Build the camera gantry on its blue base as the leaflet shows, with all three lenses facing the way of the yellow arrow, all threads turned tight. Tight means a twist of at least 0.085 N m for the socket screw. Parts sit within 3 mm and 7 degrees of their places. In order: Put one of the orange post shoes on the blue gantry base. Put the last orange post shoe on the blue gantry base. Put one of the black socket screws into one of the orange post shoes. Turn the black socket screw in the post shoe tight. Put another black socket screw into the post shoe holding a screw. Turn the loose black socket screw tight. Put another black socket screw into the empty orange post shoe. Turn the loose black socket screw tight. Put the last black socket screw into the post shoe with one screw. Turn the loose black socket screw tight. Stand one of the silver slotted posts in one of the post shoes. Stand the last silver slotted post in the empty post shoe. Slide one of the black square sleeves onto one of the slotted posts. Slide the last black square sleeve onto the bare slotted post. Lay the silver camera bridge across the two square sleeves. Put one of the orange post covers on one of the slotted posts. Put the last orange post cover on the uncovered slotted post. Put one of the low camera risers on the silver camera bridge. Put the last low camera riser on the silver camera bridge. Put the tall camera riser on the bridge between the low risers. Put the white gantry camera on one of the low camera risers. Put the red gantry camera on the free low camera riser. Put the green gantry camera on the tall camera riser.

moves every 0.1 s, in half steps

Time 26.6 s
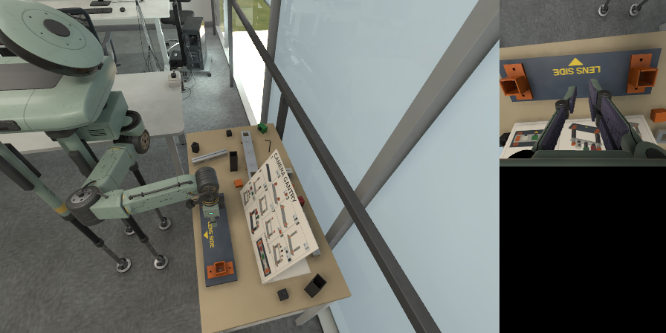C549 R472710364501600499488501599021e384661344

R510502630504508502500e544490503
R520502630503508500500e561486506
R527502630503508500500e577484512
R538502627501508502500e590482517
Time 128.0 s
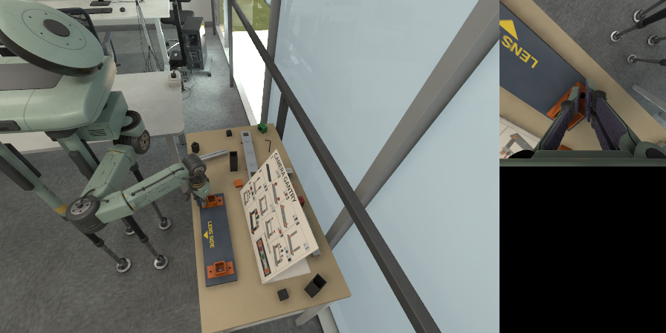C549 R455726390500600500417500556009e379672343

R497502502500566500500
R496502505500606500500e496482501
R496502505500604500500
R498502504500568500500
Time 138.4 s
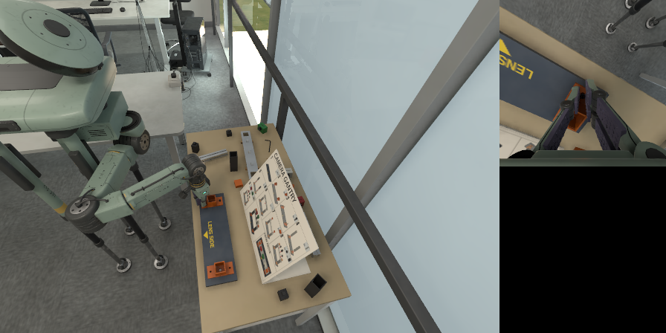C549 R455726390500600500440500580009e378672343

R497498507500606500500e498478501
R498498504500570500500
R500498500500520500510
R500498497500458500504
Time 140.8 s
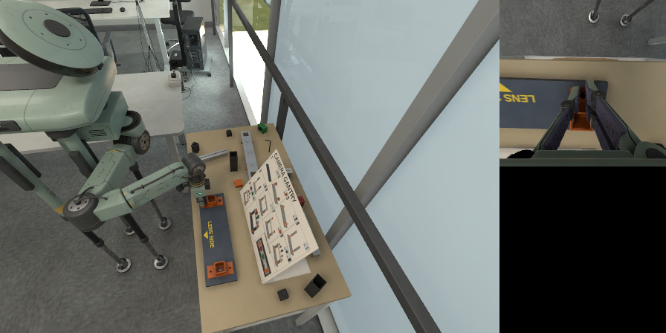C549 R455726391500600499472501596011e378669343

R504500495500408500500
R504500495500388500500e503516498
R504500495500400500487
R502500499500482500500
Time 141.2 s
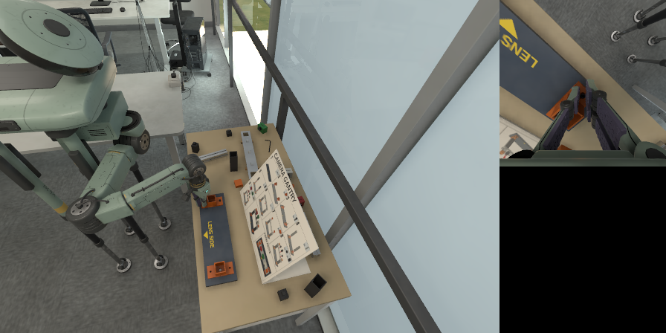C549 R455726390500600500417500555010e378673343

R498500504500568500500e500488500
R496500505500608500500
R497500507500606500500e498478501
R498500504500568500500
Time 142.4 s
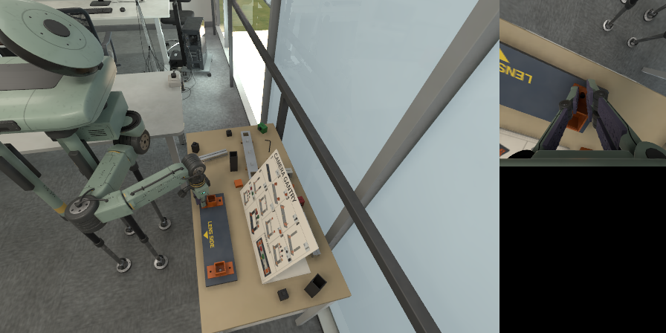C549 R455726390500600500434500575013e378672343

R505500497500408500500
R503500498500436500500
hold
hold
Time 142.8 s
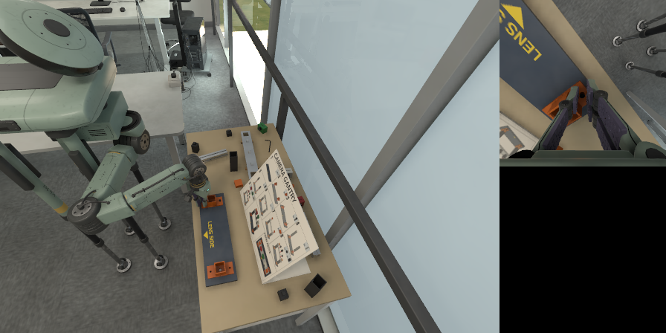C549 R455726390500600500411500545013e379674343

R500500500500500500500
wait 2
R498500501500550500487e498484501
R495500503500598500500
R495500503500614500500e497478502
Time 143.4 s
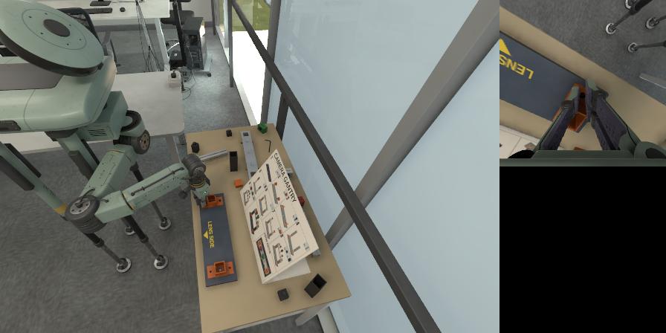C549 R455726390500600500440500580009e378672343

R497500507500606500500
R498500504500570500500
R500500500500520500504
R500500497500458500500
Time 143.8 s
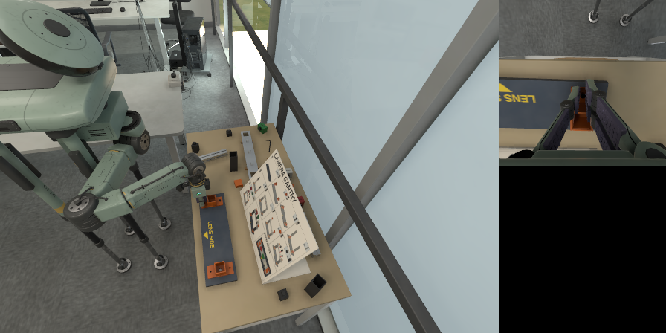C549 R455726391500600499472501596012e378670343

R502500496500406500500e502514499
R504500495500386500500
R504500495500398500488e504512499
R502500499500478500500
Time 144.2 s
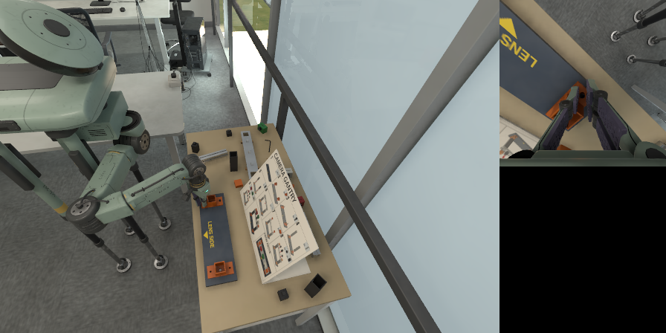C549 R455726390500600500417500555011e378673343

R497500502500568500500
R496500505500608500500e498480501
R496500505500606500500
R498500504500568500500
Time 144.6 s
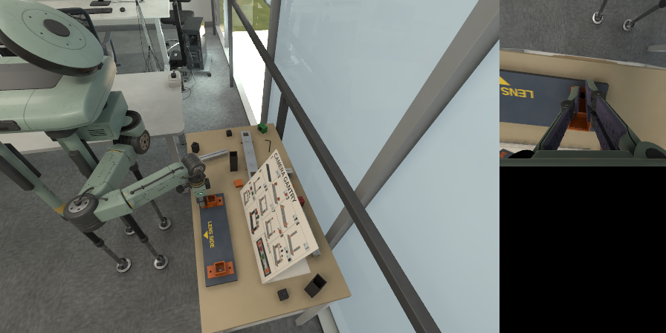C549 R455726391500600500473501596009e378670343

R500498500500520500510
R500498497500458500504
R504498495500408500500e502512499
R504500495501388502500
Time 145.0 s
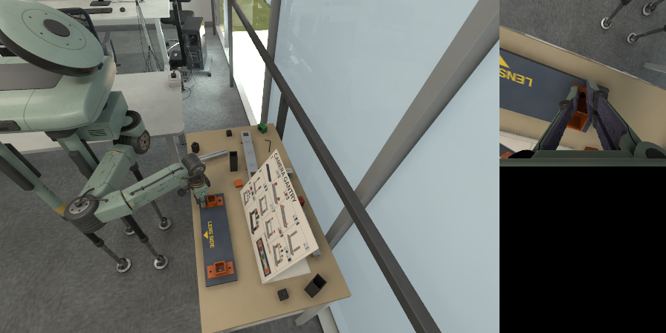C549 R455726390500600500437500578013e378671343

R504502495498400501487e504510499
R502502499500478500500
R498500504500568500500
R496500505500608500500e498482501
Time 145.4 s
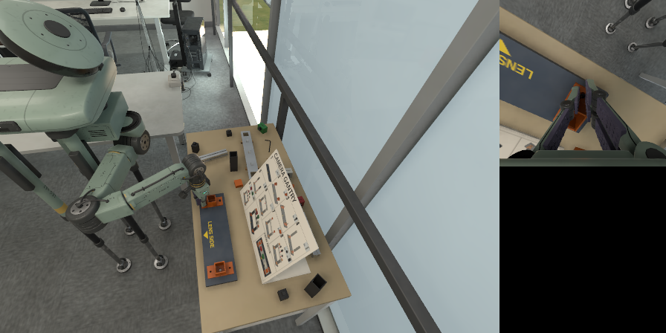C549 R455726390500600500441500581009e378672343

R496500505500606500500
R498500504500566500500
R500500500500518500510
R500500497500458500504e500502500
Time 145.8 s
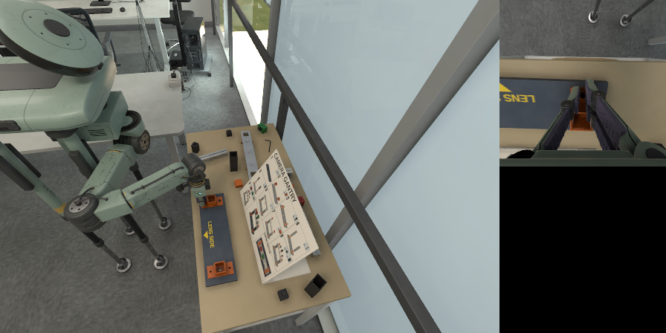C549 R455726391500600500472500596010e378670343

R504500495500408500500
R504500495500386500500
R504500495500400500487e506512501
R502500499500480500500
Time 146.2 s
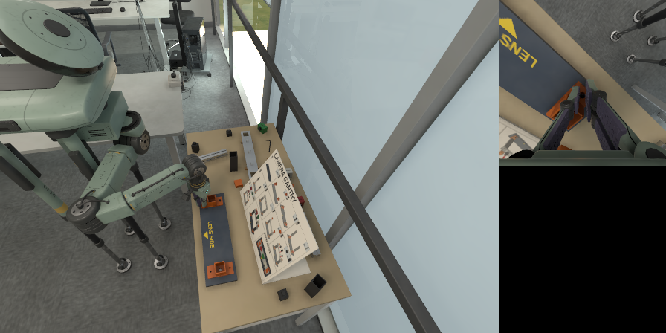C549 R455726390500600500417500555009e378673343

R497500502500568500500
R496498505500608500500e496480501
R496498505500606500500
R498498504500570500500
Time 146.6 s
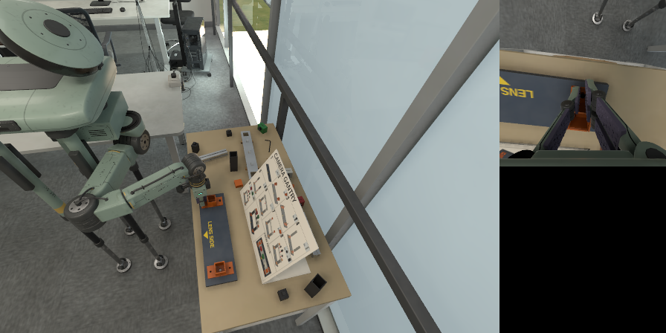C549 R455726391500600500473500596008e378670343

R502500499500474500500e499506498
hold
R500500500500482500500
R500500500
hold
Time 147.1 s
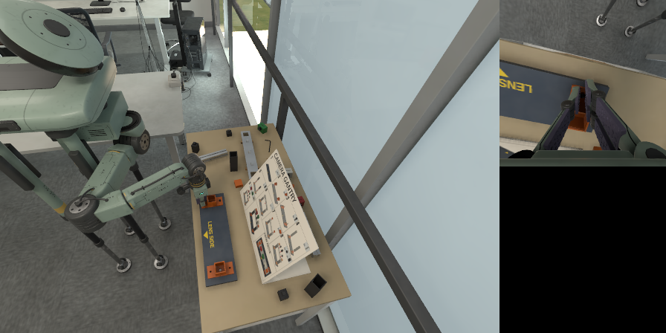C549 R455726391500600500456500590008e378671343

R500500500500500500510
R500500500500500500505
hold
hold
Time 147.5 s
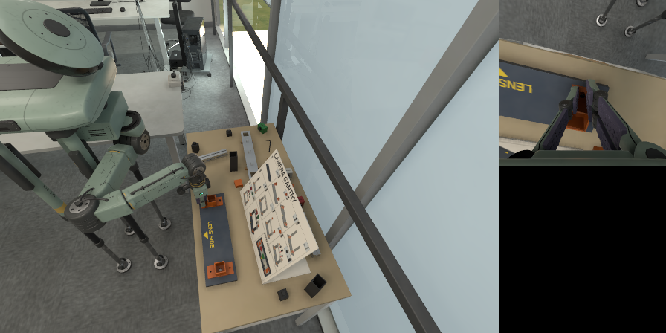C549 R455726391500600500456500590013e378671343

R500498500500490500500
R500498497500458500500
R502498496500430500500e500504500
R504498495500420500500
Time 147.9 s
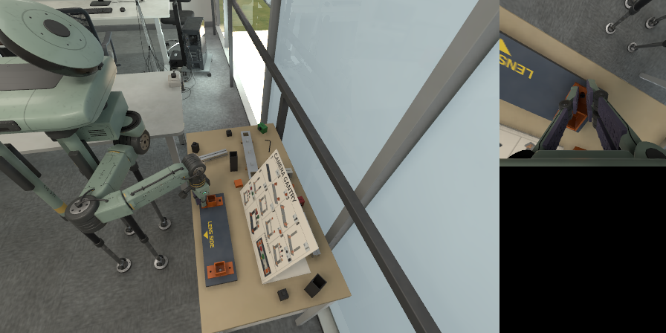C549 R455726390500600500427500568013e378672343

R503500498500428500500
R502500499500460500500
hold
R500500500
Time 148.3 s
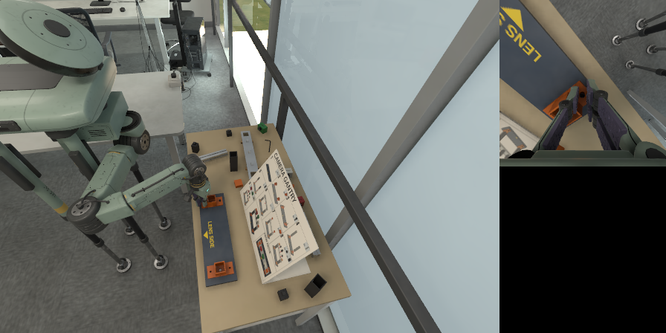C549 R455726390500600500412500547013e379674343

hold
R500500500500500500487
R500502500500504500500
R500502500498510501500
R498502501498518501500
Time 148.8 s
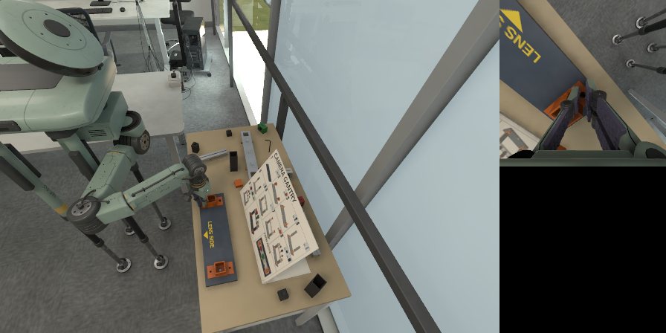C549 R456726390500600500414500550010e379673343

R498502501500526500500
R498502501500534500500
R497502502500534500500e498490501
R498502501500526500500
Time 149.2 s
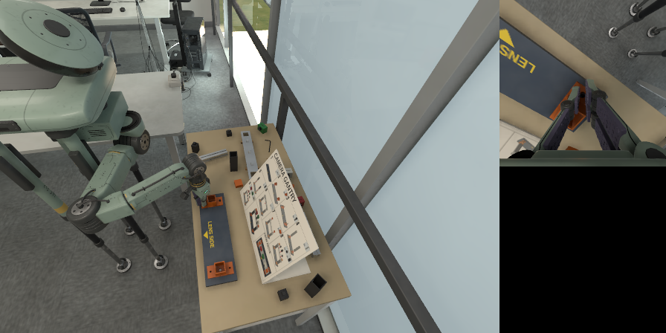C549 R455726390500600499427501568009e379672343

R498502501501516502500
R498502501501512502500
R498502501500512500500
R498502501500512500500
